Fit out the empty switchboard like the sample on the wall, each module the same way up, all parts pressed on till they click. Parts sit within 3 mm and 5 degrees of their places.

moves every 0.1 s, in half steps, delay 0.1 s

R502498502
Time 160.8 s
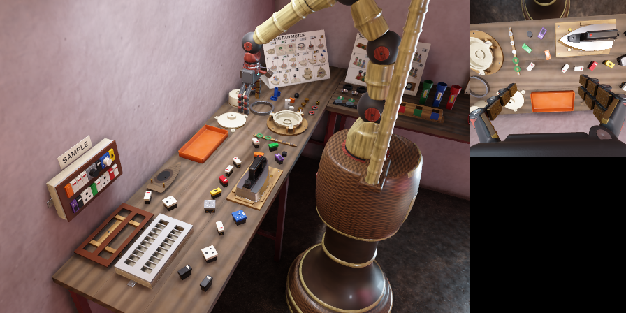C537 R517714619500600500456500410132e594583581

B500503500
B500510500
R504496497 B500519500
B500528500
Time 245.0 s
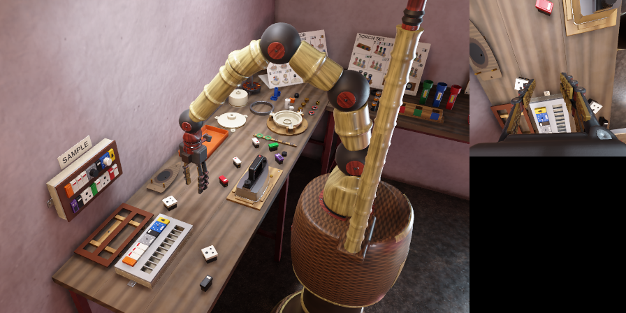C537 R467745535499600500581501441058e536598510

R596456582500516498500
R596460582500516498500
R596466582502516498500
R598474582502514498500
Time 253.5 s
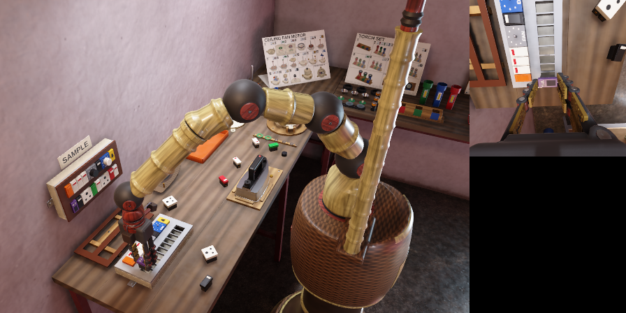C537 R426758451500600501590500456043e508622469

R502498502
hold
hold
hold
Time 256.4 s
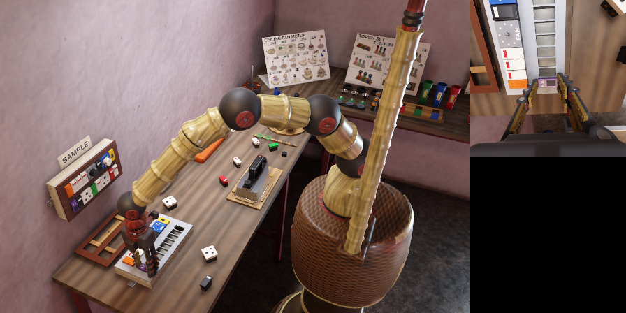C537 R426767451500600501590500456043e504628469

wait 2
R500494500498500500515
hold
R500496500
hold
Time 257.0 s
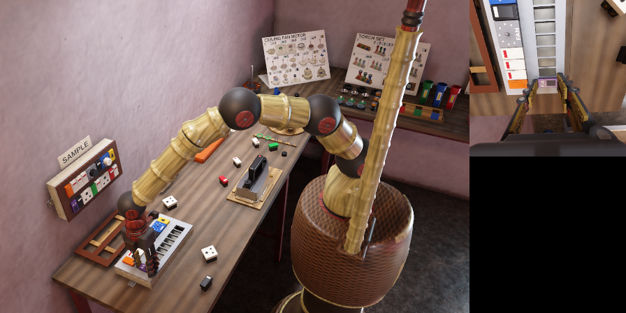C537 R426767451500600500590500456044e505627469

R504496501
hold
hold
hold
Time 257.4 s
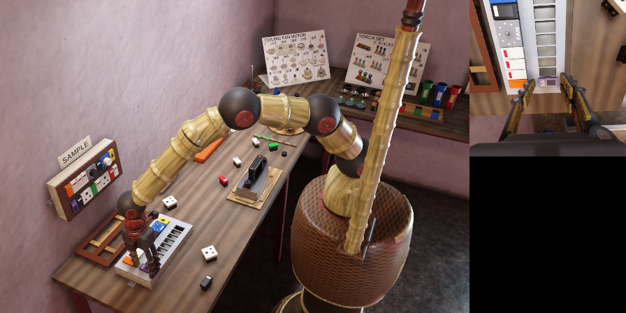C537 R426767451500600500590500456058e505627469

R506476501500504500500
R514458499500512500500
R539452492500534502500
R569466488500558500500
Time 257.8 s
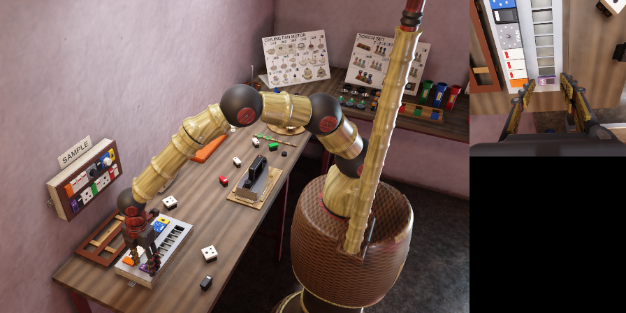C537 R427763451500600500588500453058e507624469

R586476482500576500500
R592486481500584500500
R592490481500586498500
R592492481498586498500
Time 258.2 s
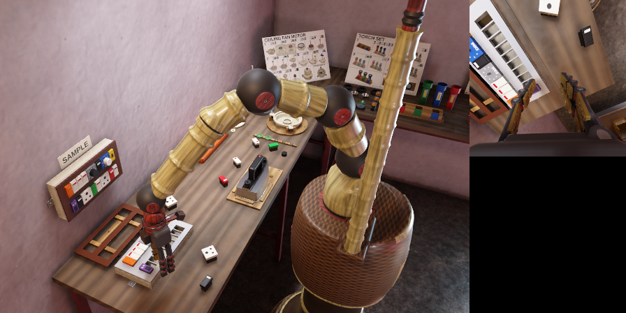C537 R443758448499600500553501415058e517613468

R594490483498586498500
R594490483500584498500
R591490484500582498500
R582494483500576498500
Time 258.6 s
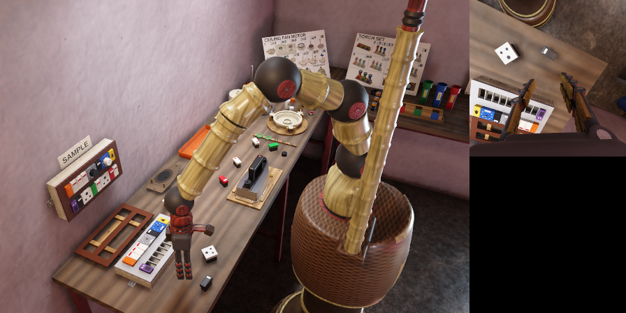C537 R463756444499600500492500400058e528605466

R567504486500564498500
R551516490500548498500
R530524496500526498500
R510522500
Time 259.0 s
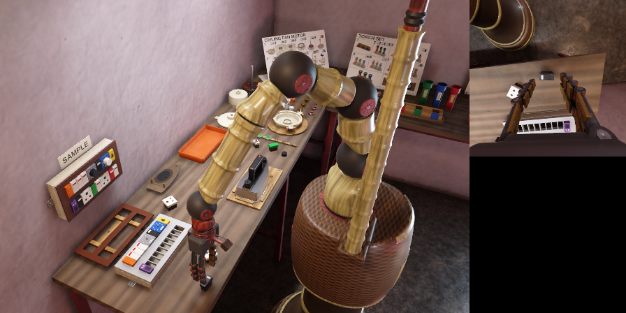C537 R478758440500600501447500415058e535602464

R502512502498502500500
hold
hold
hold
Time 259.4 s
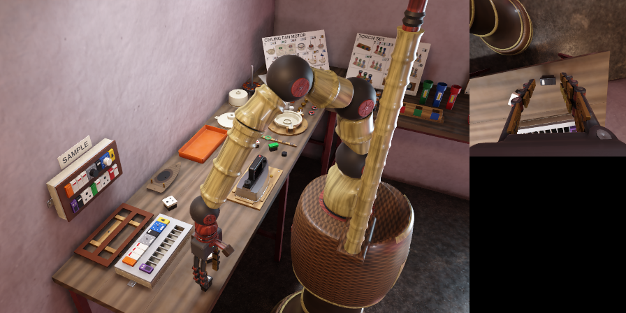C537 R479761440500600500443500418058e533604463

R502520500500498500500
R500540498
R502544498
R500532500500498500475
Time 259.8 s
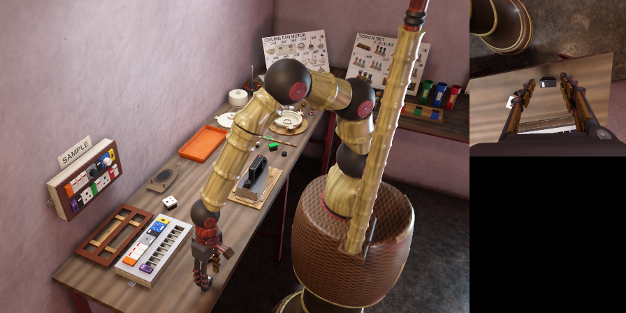C537 R479766440500600500444500417058e531607462

R502518502
hold
R504498501
hold
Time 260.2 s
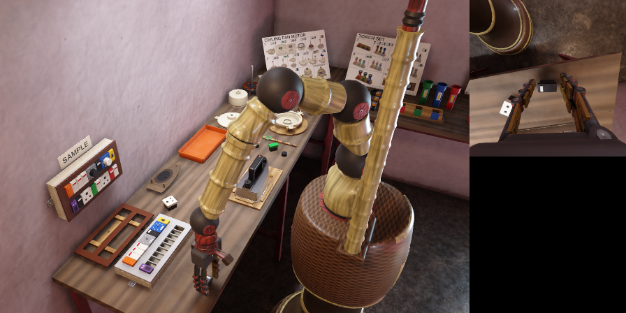C537 R478771440500600500445500417056e528610461

hold
hold
hold
hold
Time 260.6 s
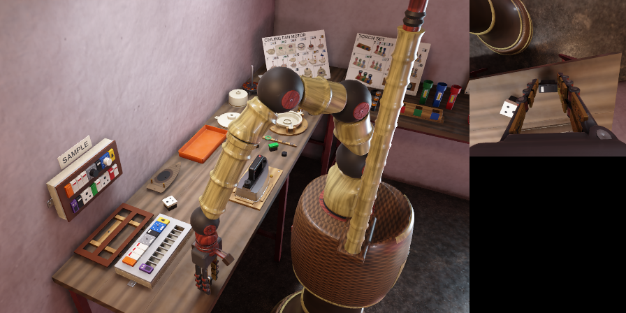C537 R478771440500600500445500417044e528610461

R500474502
R495450503500492502500
R472440512500470502500
R449446523500446500500
